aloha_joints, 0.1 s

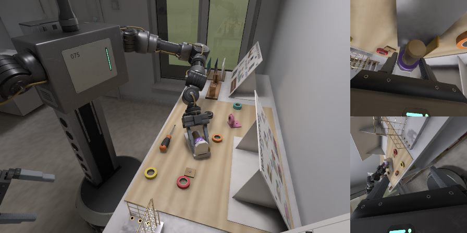R joints -33 70 48 126 -66 21 142, 378 -409 193, 42 65 -63, -17 -63 -76, 110. L joints 72 40 -93 111 -34 -31 96, 575 115 67, 52 -48 -71, 68 73 0, 57. Torso joints 678. Base. Camera 825 -440 641, -45 67 -59, 84 55 -2
[1.263, 0.701, -1.621, 1.930, -0.596, -0.540, 1.679, 0.52, -0.579, 1.222, 0.842, 2.200, -1.158, 0.371, 2.470, 1.00, 0.678, 0.000, 0.000, 0.000]

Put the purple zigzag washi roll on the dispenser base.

[1.263, 0.701, -1.621, 1.930, -0.595, -0.540, 1.678, 0.58, -0.579, 1.221, 0.843, 2.201, -1.159, 0.370, 2.471, 1.00, 0.678, 0.000, 0.000, 0.000]
